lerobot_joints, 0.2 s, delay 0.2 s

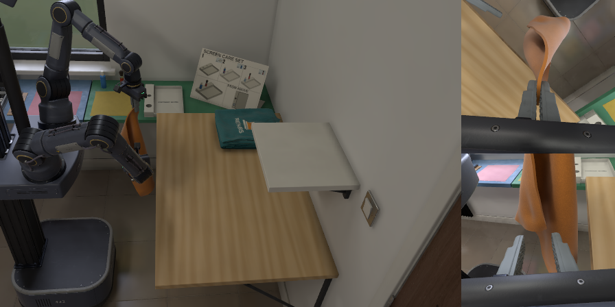R joints 13 55 4 104 46 57 30, 391 -30 939, -23 89 -39, 97 25 0, 35. L joints -41 23 -21 104 -14 62 72, 410 105 1098, 2 3 -100, -69 73 0, 4. Torso joints 592. Base. Camera 531 -1453 2172, 15 75 -64, 99 -13 9
{"right_j1.pos": 12.6, "right_j2.pos": 55.3, "right_j3.pos": 3.9, "right_j4.pos": 104.4, "right_j5.pos": 46.3, "right_j6.pos": 57.2, "right_j7.pos": 30.0, "right_grip.pos": 31, "left_j1.pos": -41.3, "left_j2.pos": 22.6, "left_j3.pos": -21.0, "left_j4.pos": 104.2, "left_j5.pos": -14.3, "left_j6.pos": 62.0, "left_j7.pos": 72.0, "left_grip.pos": 4, "t1.pos": 592.1, "forward.pos": 0.0, "left.pos": 0.0, "turn_left.pos": 0.0}

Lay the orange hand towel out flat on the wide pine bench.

{"right_j1.pos": 11.4, "right_j2.pos": 57.7, "right_j3.pos": 4.0, "right_j4.pos": 101.3, "right_j5.pos": 43.3, "right_j6.pos": 61.5, "right_j7.pos": 30.7, "right_grip.pos": 31, "left_j1.pos": -38.6, "left_j2.pos": 22.6, "left_j3.pos": -17.4, "left_j4.pos": 104.0, "left_j5.pos": -15.5, "left_j6.pos": 61.8, "left_j7.pos": 56.6, "left_grip.pos": 5, "t1.pos": 592.1, "forward.pos": -0.2, "left.pos": -0.2, "turn_left.pos": 0.0}
